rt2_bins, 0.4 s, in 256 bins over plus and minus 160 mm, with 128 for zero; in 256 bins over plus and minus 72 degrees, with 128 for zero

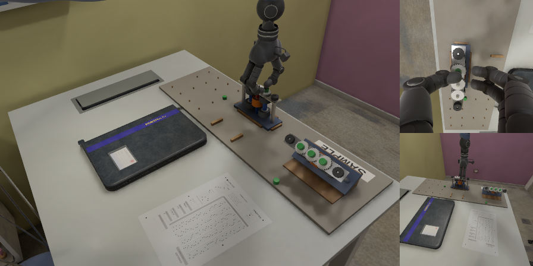R 642 -764 152, -2 2 -100, -76 65 3, 17, tips 0 -20 158, 15 19 160, -15 19 160. Base. Camera -230 -836 705, 72 25 -65, 27 -96 -7

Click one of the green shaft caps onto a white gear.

0 128 128 118 128 128 128 226 128 128 128 128 128 128 128 128 128 128 128 128
